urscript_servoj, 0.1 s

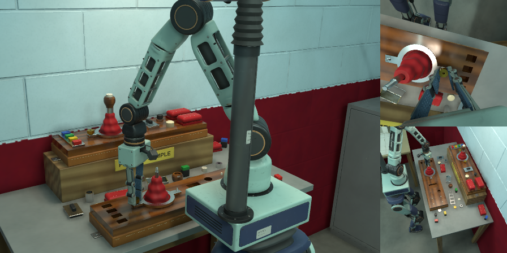R joints -51 23 -17 131 15 27 173, 320 204 98, 0 0 -100, -48 88 0, 24. Torso joints 399. Base. Camera -784 779 751, 77 -55 -32, -57 -82 3
servoj([-0.8858, 0.3979, -0.3040, 2.2927, 0.2550, 0.4776, 3.0140])
rq_move(210)
set_torso([0.399])
set_base([0.000, 0.000, 0.0000])

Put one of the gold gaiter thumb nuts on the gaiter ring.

rq_move(182)
